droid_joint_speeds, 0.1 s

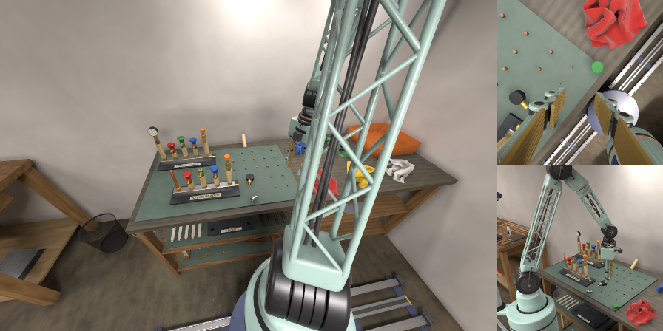R joints 60 20 131 5 31 32, 305 -445 223, 2 5 -100, -99 12 -2, 59. Torso joints 149. Base. Head -45 41. Camera 39 150 766, 53 -53 -66, -71 -70 0

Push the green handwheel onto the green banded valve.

[0.22, 0.32, 0.06, -0.12, -0.41, -0.13, 0.67, 0.000, 0.000, 0.000, 0.00, 0.00, 0.00]
